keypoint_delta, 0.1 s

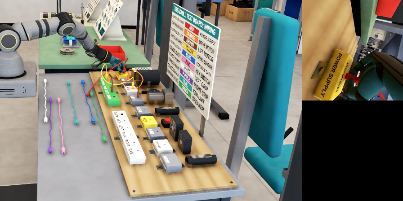R -91 691 2061, 72 58 -38, 46 1 89, 2, tips 13 27 91, 15 46 93, 6 37 53. Base. Camera 1542, 3 38 92, 100 -7 0

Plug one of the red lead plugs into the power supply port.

R500499500502501503497501495t502512494i503487492m500501500 B500500500
